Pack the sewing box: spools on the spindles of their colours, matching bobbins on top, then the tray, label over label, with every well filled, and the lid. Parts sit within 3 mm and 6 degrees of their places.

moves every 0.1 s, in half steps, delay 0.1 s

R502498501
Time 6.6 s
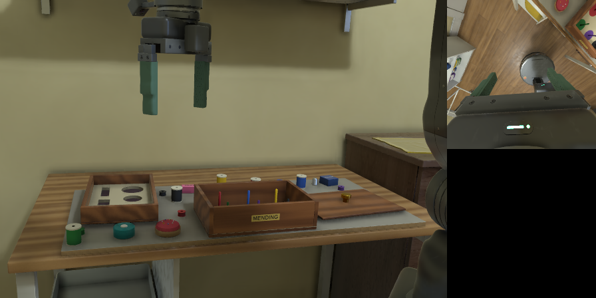C513 R480527412500600500553500585110e571452400

B501501496
B505505484
B511509468
B517514453
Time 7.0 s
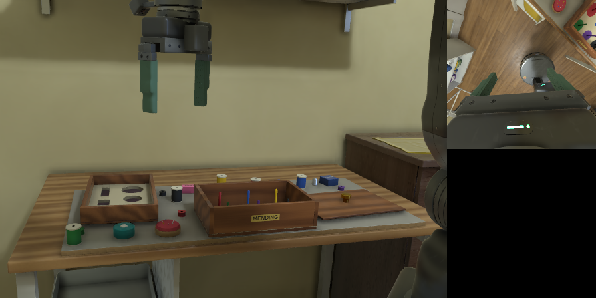C513 R480527416500600500556500583110e570452400

B521517441
B523519433
B524520429
R503500500 B525520429
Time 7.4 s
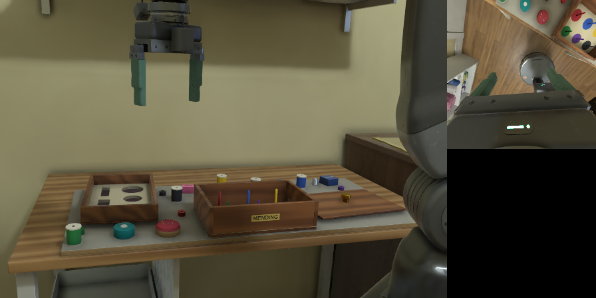C513 R474527437500600500570500572110e561452406

B524519432
B521516440
B516513451
B511510465
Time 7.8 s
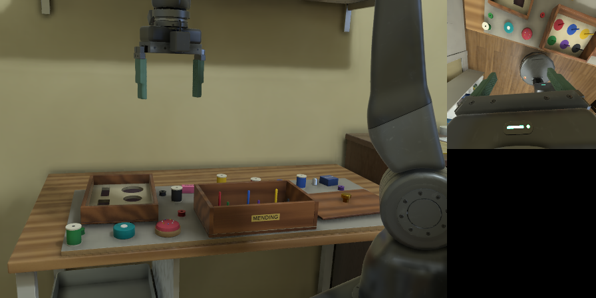C513 R472527461500600500582500557110e552452414

B506506481
hold
hold
hold
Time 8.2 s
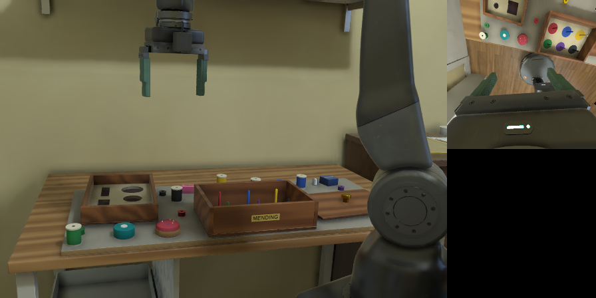C513 R473527467500600500585500553110e549452417

hold
hold
R502498504
R502498511500500500460
R501510526500500500460
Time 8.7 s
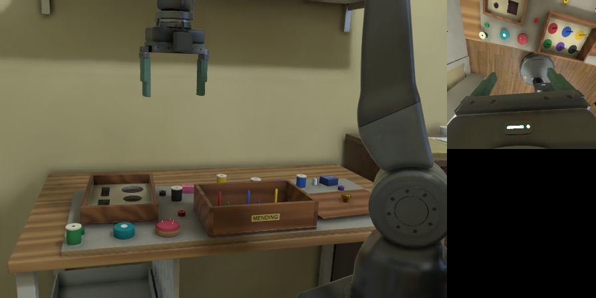C513 R473527467500600500585500553110e549452417

R499528542500500500460
R495550559500500500460
R494568574500500500476
R494580578
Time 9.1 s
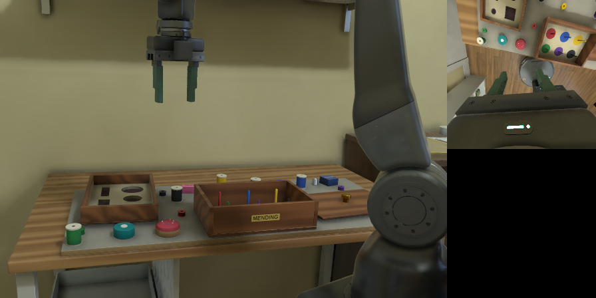C513 R472533476500600500585500553055e544454421

R495582579
R496580578502500501500
R496580578
R496582578
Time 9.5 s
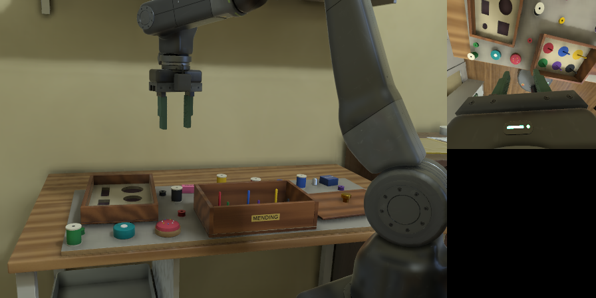C513 R471550493501600500585500553050e533460433

R495582579
R495580576
R495580576
R496580578
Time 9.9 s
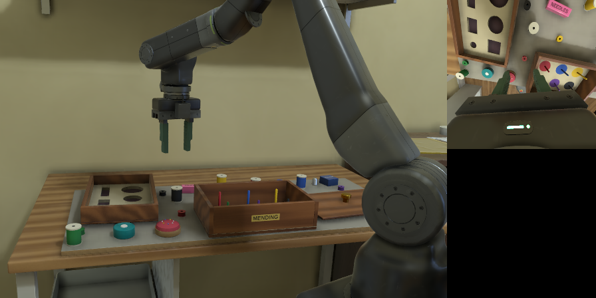C513 R469568510501600500585500553050e523469446

R496580578
R495574569
R495562559
R499544542
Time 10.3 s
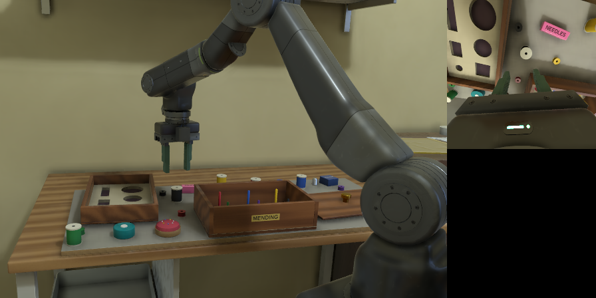C513 R468585526501600500585500553050e515482460

R501526526
R502510511
R500502503
hold
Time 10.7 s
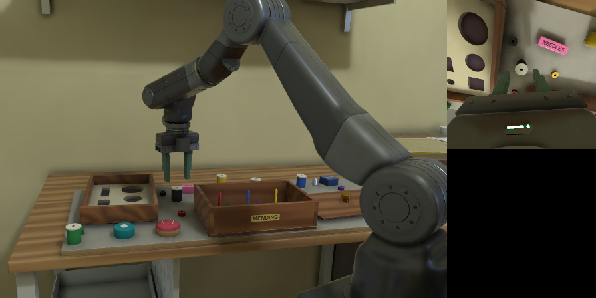C513 R468592532500600500585500553050e513488465

hold
hold
hold
R504496498
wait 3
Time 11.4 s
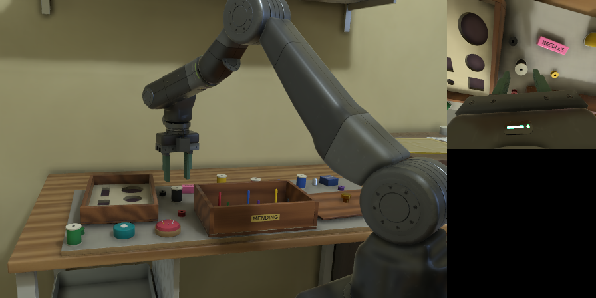C513 R468592532500600500585500553050e513488465

R501516498
R501532498
R501544498
R501544498
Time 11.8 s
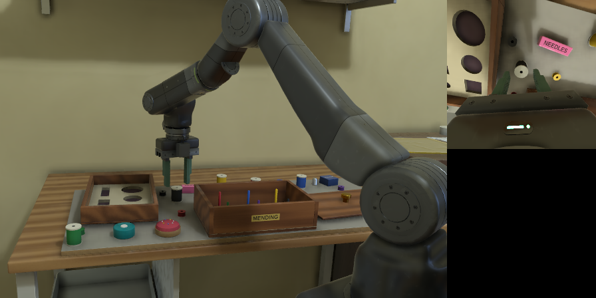C513 R468597532500600500585500553050e512489466

R501536498
R501524498
hold
hold
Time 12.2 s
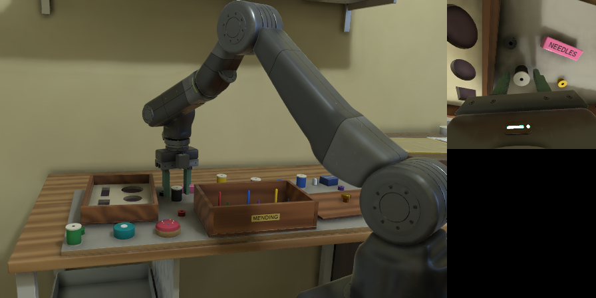C513 R468604532500600500585500553050e510493468

hold
R503500500500500500476
hold
hold
hold
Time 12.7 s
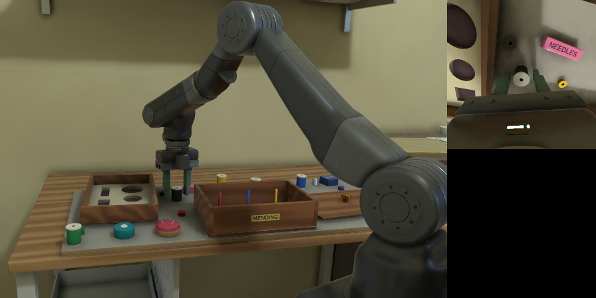C513 R468604532500600500585500553038e510493468

R501500498
hold
R501500498500500500494
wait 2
R504488498499500502490
R505474496
R514452495
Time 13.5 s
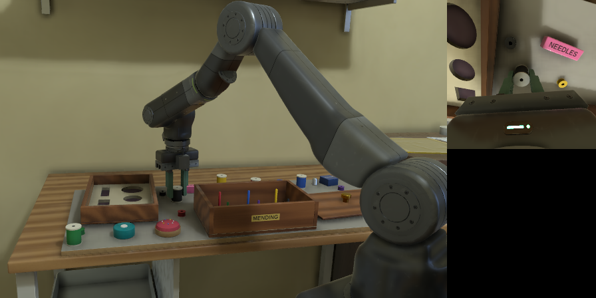C513 R468603532500600500585500553031e510493468

R523436490
R540428483
R555432477
R574448468
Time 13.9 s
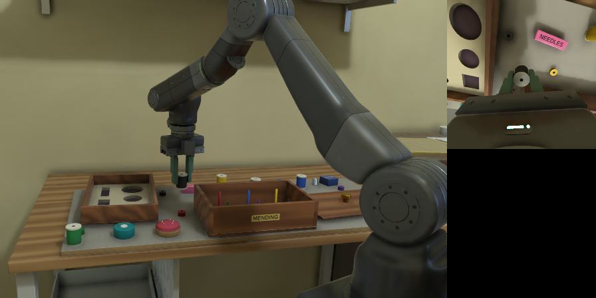C513 R473592530500600500585500553031e516484464

R586466462
R597482458
R602492455
R605498454
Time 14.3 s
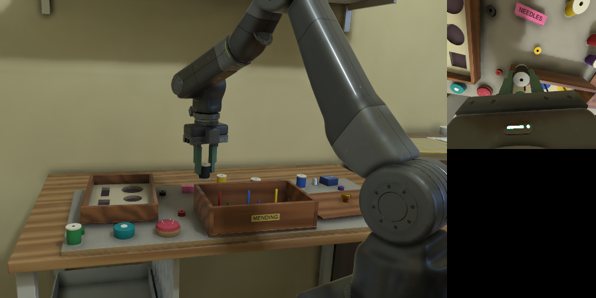C513 R490584523499600500585501553031e528472457

R605500454
R605500454
R606500453
R605500454
